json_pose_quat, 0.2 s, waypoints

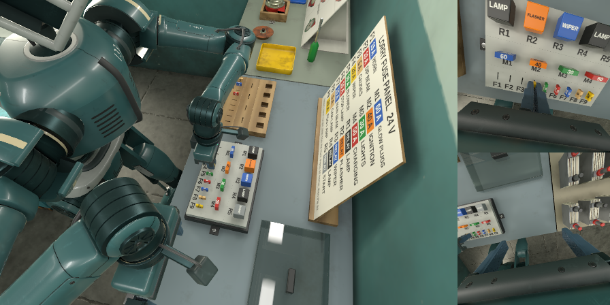R 342 -318 251, 0 0 -100, 0 -100 0, 110. L 326 5 57, 0 0 -100, -2 -100 0, 4. Base. Camera 473 -401 726, -13 55 -82, 98 21 -2
{"right": {"position": [0.342, -0.318, 0.251], "rotation": [0.000, -1.000, -0.001, -0.002], "gripper": 0.110}, "left": {"position": [0.326, 0.005, 0.057], "rotation": [0.001, 1.000, -0.011, 0.000], "gripper": 0.004}, "base": [0.000, 0.000, 0.000]}

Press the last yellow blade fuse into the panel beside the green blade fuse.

{"right": {"position": [0.342, -0.317, 0.250]}, "left": {"position": [0.326, 0.005, 0.050], "gripper": 0.000}}
